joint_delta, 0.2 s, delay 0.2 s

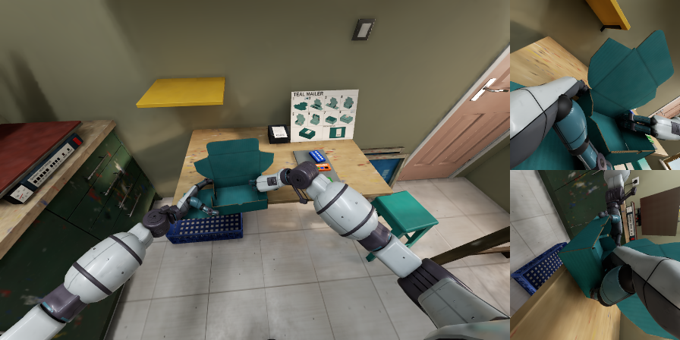R joints 37 35 -34 110 55 -54 -71, 670 -86 850, 64 4 -77, -8 100 -1, 19, tips 22 53 152, 30 95 154, 5 91 154. L joints 23 46 -33 101 126 -17 -6, 620 131 848, 7 -97 -24, -100 -8 0, 119, tips 19 26 143, 29 -144 142, 5 -145 145. Torso joints 517. Base. Head -4 47. Camera 169 -6 1489, 68 -5 -73, -7 -100 0

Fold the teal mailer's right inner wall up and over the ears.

R498500498494509509489503t499494501i500500500m500496501 L513498485498495494505500t503469509i501521507m501512503 B500500500
